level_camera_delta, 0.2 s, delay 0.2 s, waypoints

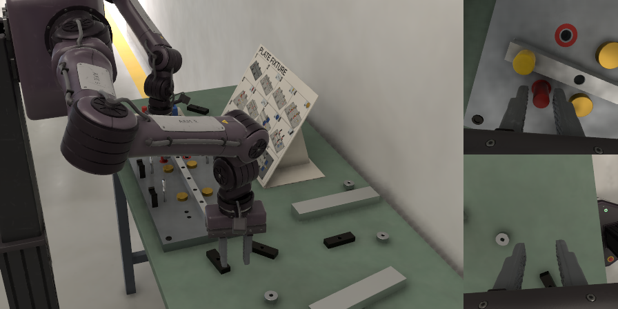R 7 796 955, 0 100 0, -99 0 -16, 34. L -199 908 1566, 0 100 0, 60 0 -80, 28. Base. Camera 963, 0 50 86, 100 0 0

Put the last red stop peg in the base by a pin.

R499500500500499500500 L487460542500500500504 B500500500
